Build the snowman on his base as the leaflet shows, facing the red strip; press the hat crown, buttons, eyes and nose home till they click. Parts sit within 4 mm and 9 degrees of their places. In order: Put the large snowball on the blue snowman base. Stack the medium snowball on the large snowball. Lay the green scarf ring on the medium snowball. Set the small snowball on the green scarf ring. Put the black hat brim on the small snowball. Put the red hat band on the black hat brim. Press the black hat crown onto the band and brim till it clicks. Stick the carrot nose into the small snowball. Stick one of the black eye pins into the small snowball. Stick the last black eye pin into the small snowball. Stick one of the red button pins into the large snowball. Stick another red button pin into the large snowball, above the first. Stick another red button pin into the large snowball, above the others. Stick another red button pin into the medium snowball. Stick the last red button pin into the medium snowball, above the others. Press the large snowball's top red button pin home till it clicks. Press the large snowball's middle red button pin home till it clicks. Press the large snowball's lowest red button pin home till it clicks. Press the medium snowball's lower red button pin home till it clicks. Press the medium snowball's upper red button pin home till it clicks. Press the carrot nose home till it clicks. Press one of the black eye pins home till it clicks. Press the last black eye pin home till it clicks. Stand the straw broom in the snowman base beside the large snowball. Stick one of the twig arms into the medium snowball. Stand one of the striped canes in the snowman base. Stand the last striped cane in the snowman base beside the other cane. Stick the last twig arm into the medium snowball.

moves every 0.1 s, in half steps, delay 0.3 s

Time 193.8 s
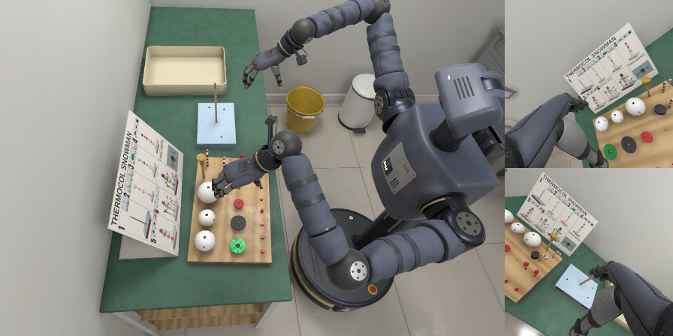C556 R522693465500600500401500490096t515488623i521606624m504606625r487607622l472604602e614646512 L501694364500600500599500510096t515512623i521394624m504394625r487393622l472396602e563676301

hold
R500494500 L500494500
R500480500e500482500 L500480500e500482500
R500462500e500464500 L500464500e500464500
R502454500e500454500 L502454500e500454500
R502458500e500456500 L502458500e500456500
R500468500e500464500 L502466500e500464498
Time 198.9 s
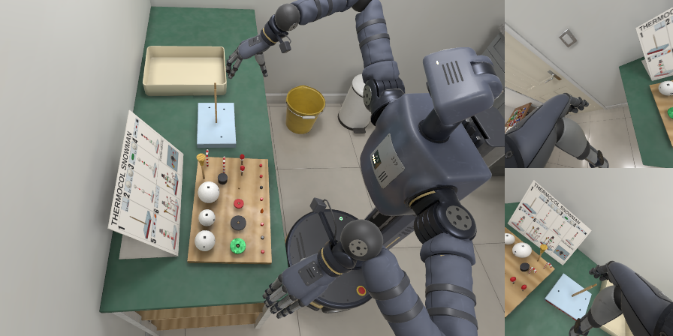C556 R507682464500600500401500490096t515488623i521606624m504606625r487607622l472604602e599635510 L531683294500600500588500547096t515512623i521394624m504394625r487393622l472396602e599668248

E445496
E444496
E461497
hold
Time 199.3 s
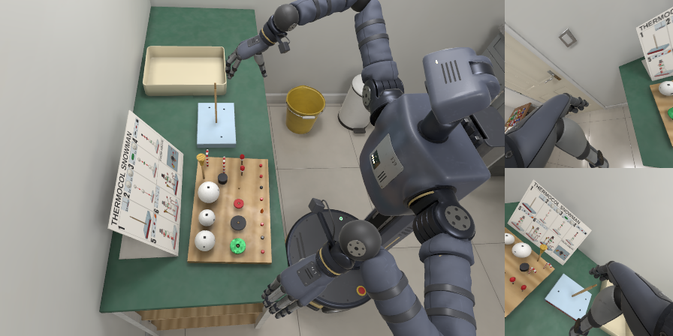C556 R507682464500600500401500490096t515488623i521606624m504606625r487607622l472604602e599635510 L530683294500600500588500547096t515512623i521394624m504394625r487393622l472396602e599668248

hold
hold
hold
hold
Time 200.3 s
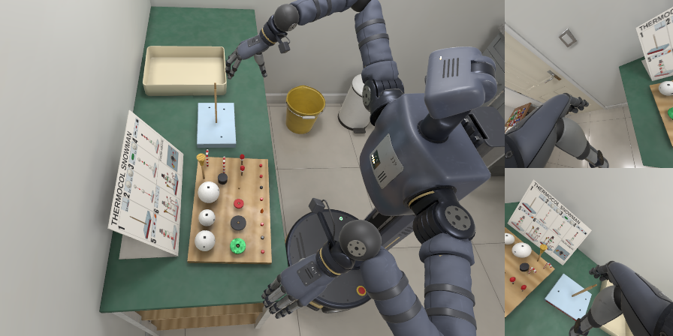C556 R507682464500600500401500490096t515488623i521606624m504606625r487607622l472604602e599635510 L530683294500600500588500547096t515512623i521394624m504394625r487393622l472396602e599668248

R510498537498508501500
R514498540498510501500
R517502543496510501500e524538518
R517504543496510501500e523546519
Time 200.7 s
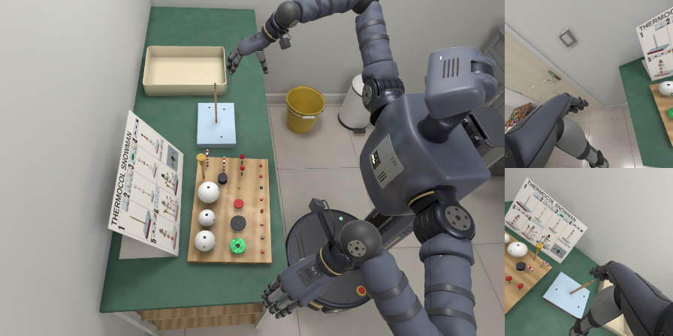C556 R508681469499600499400499494096t515488623i521606624m504606625r487607622l472604602e601638512 L530683294500600500588500547096t515512623i521394624m504394625r487393622l472396602e599668248

R515508537496510500500
R513512532495508498500e509554516
R511516523495506498500e501562514
R508516514495504498500e494566513
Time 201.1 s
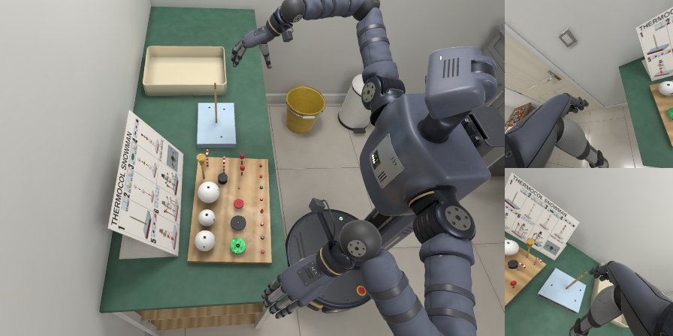C556 R511682477498600496400498501096t515488623i521606624m504606625r487607622l472604602e606647516 L530683294500600500588500547096t515512623i521394624m504394625r487393622l472396602e599667248

R503516503495500498500e484564509
R500514494e474560506
R496512484499496498500e463558500
R490508476499494498500e455554496
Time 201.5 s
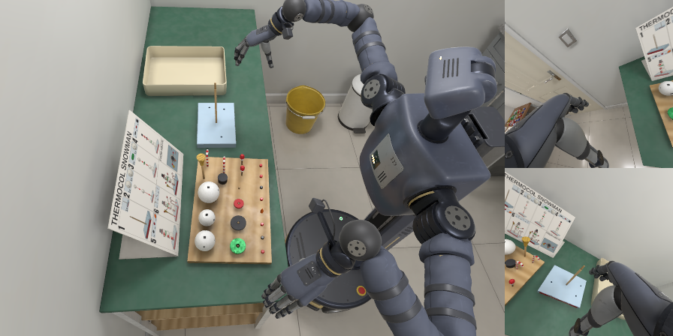C556 R513685481499600491400499505096t515488623i521606624m504606625r487607622l472604602e607660520 L530683294500600500588500547096t515512623i521394624m504394625r487393622l472396602e599668248

R487504468501492497500e449544492 Le501498502
R486496465504490499500e446532489
R487490462506490500500e448520488
R487488462507492501500e448516484
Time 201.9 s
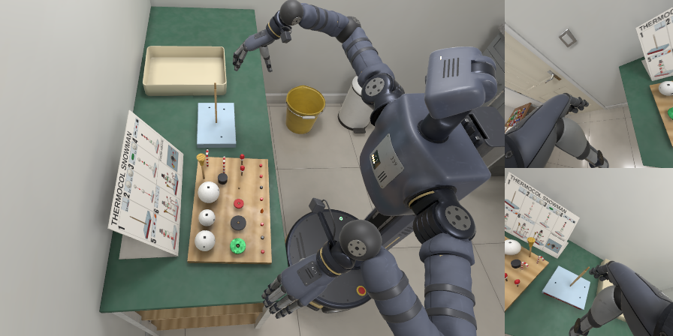C556 R512687478501599490400501502096t515488623i521606624m504606625r487607622l472604602e600673520 L530683294500600500588500547096t515512623i521394624m504394625r487393622l472396602e599667248

R488486464507492501500e450510483
R491486467507492501500e460504486
R493484473505492502500e467502487
R494486479505494502500e471498488
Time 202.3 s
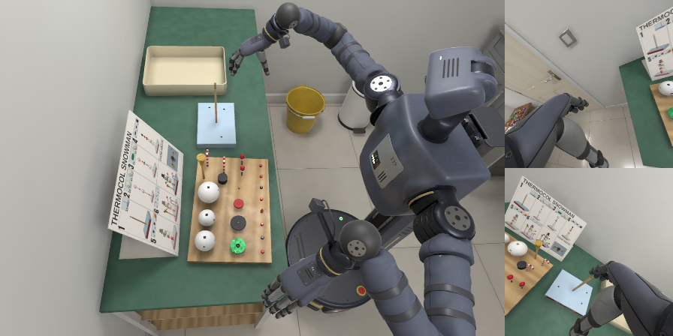C556 R509685470501600495400501495096t515488623i521606624m504606625r487607622l472604602e589678517 L530683294500600500588500547096t515512623i521394624m504394625r487393622l472396602e599668248

R496490484504496500500e479496491
R498494490503498501500
hold
hold
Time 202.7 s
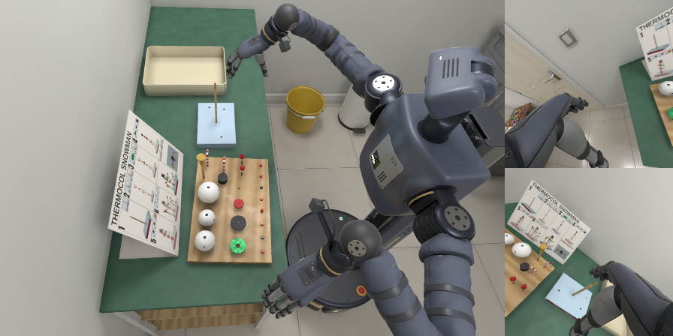C556 R508682465500600499400500490096t515488623i521606624m504606625r487607622l472604602e581678514 L530683294500600500588500547096t515512623i521394624m504394625r487393622l472396602e599668248

R500500500
hold
Ri501500500r500487501l500497502
Ri502500500m501500500r500460494l502476507
Ri502500500m502500500r502439468l506444494
Rm502500500r503450451l507440465
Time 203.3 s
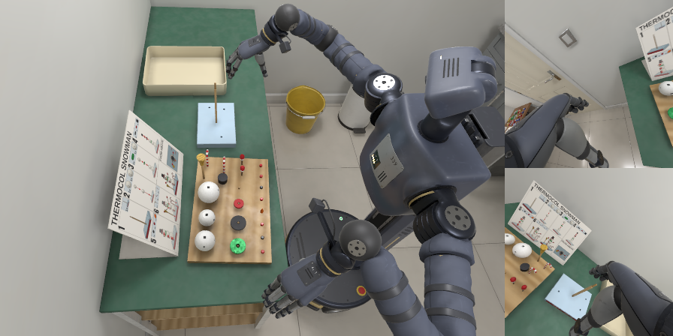C556 R507682464500600500401500490096t515488623i521606624m504606625r487607622l472604602e580678513 L530683294500600500588500547096t515512623i521394624m504394625r487393622l472396602e599668248

Rr502476457l504463454
Rr501495479l501491465
hold
Rr500500495l501501495
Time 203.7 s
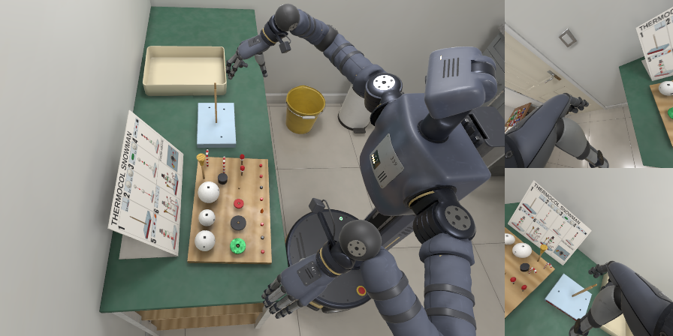C556 R507682464500600500401500490096t515488623i523606624m506606625r489544592l477548595e580678513 L530683294500600500588500547096t515512623i521394624m504394625r487393622l472396602e599668248

R494496485r500501495
R487494467
R474506441496506501500
R464526420492512501500
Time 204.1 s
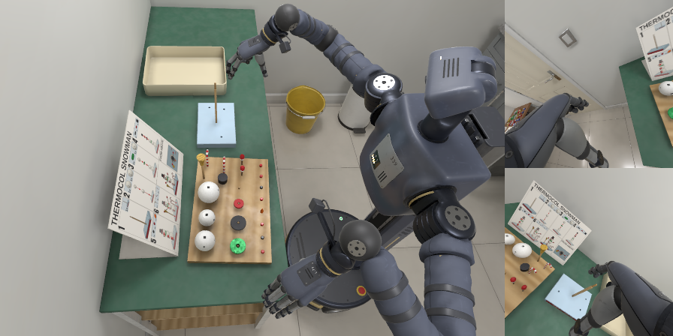C556 R507682464500600500401500490096t515488623i523606624m506606625r490539570l478539560e580678513 L530683294500600500588500547096t515512623i521394624m504394625r487393622l472396602e599668248

R462540410488516503500
R462546410484518504500
R463552412482520503500
R463554413480522504500
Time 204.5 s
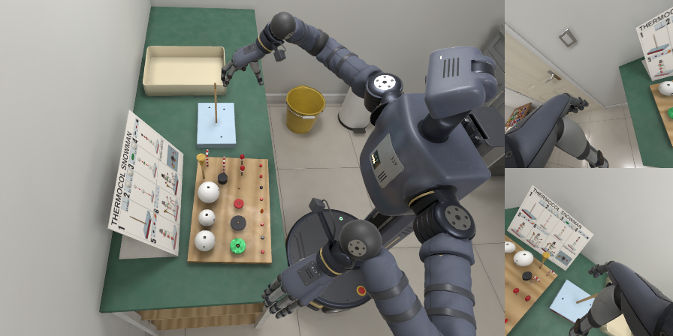C556 R502684452499600497400499494096t515488623i523606624m506606625r490540566l479539560e569681507 L530683294500600500588500547096t515512623i521394624m504394625r487393622l472396602e599668248

R464558415481524506500
R466562415479524506500e466538453
R467566416478524504500
R466566421478526504500
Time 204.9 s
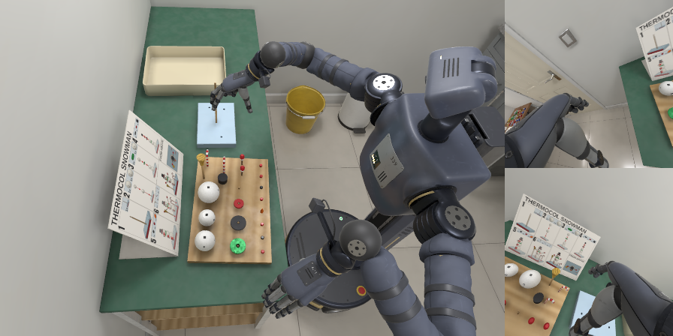C556 R495693435497599486400497507096t515488623i523606624m506606625r490540566l479539560e558688497 L530683294500600500588500547096t515512623i521394624m504394625r487393622l472396602e599668248

R468570425481524506500
R470574426483524505500
R472580429483522505500
R473584433483520505500
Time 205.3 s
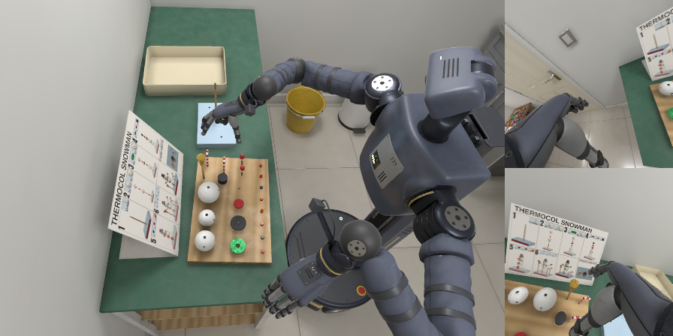C556 R486708414489595471404497528096t515488623i523606624m506606625r490540566l479539560e551697486 L530683294500600500588500547096t515512623i521394624m504394625r487393622l472396602e599668248

R478588444486516503500e501548454
R481592454490512502500e507542463
R488580470494506502500
R494560485
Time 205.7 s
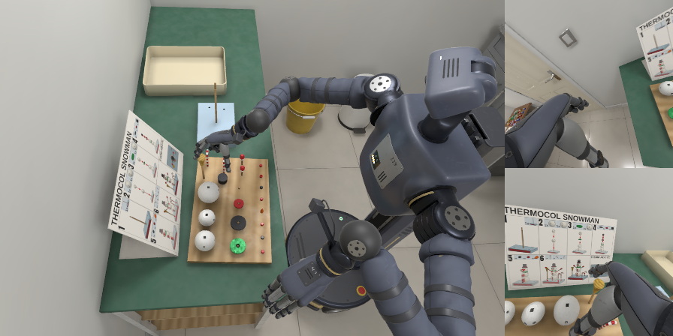C556 R480724399480590461410499543096t515488623i523606624m506606625r490540566l479539560e549709474 L530683294500600500588500547096t515512623i521394624m504394625r487393622l472396602e599668248

R499534496
hold
hold
hold
